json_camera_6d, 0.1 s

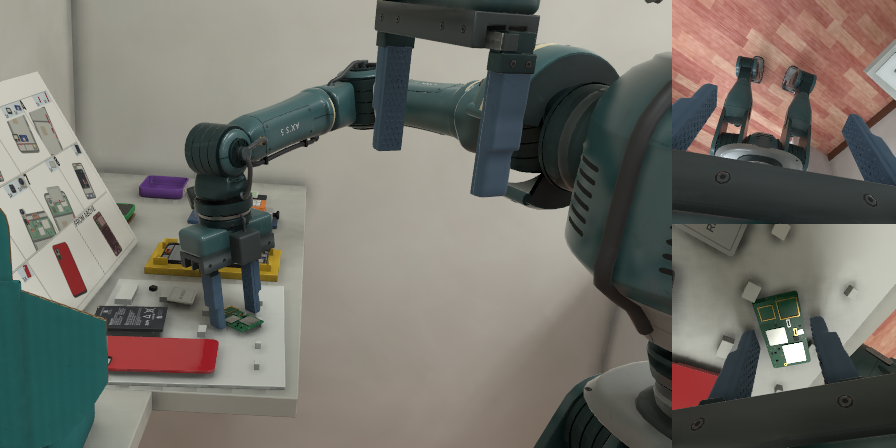R -128 109 912, 5 94 33, 69 -27 67, 45. L 65 -47 477, -8 95 31, -44 -32 84, 110. Camera 421, 8 -95 -31
{"right": {"position": [-0.128, 0.109, 0.912], "rotation": [-0.725, -0.197, 0.660, 0.687, -0.273, 0.674], "gripper": 0.045}, "left": {"position": [0.065, -0.047, 0.477], "rotation": [-0.893, 0.073, -0.445, -0.444, -0.315, 0.839], "gripper": 0.110}}

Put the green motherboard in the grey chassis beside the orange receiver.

{"right": {"position": [-0.128, 0.109, 0.912], "rotation": [-0.725, -0.197, 0.659, 0.687, -0.273, 0.674], "gripper": 0.032}, "left": {"position": [0.065, -0.048, 0.478], "rotation": [-0.893, 0.073, -0.444, -0.443, -0.315, 0.839], "gripper": 0.110}}
